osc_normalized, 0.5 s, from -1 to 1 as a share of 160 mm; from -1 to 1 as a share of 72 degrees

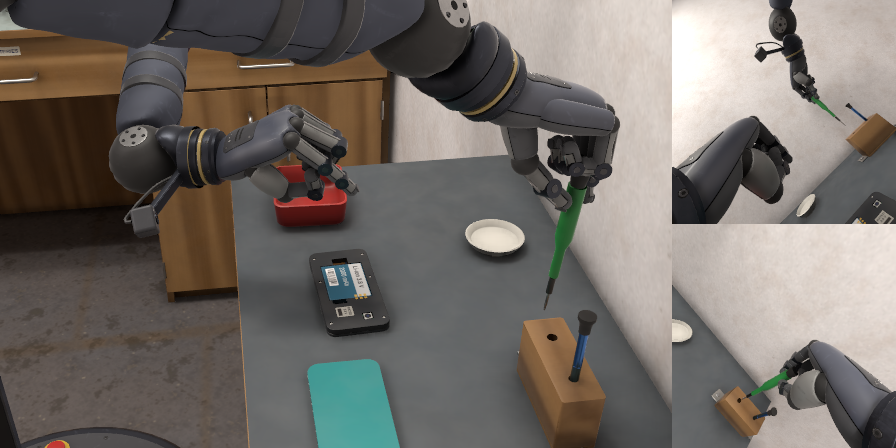R 652 -232 1097, 23 -3 -97, 87 46 19, 0, tips 13 47 120, 16 71 127, 6 45 63, -10 43 56, -21 38 54. L 464 -92 1016, 87 1 -49, -49 17 -86, 0, tips 21 -44 81, 17 -48 124, 6 -44 74, -10 -40 66, -23 -38 60. Base. Camera 509 -868 1489, -6 83 -56, 100 7 -1

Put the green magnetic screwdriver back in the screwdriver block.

[0.040, -0.010, -0.115, 0.011, -0.002, -0.100, 1.00, 0.000, 0.000, 0.000, 0.000, 0.000, 0.000, 0.000, 0.000, 0.000, 0.000, 0.000, 0.000, 0.000, 0.000, 0.000, 0.000, 0.000, 0.000, 0.000, 0.000, 0.000, 1.00, 0.000, 0.000, 0.000, 0.000, 0.000, 0.000, 0.000, 0.000, 0.000, 0.000, 0.000, 0.000, 0.000, 0.000, 0.000, 0.000, 0.000, 0.000]
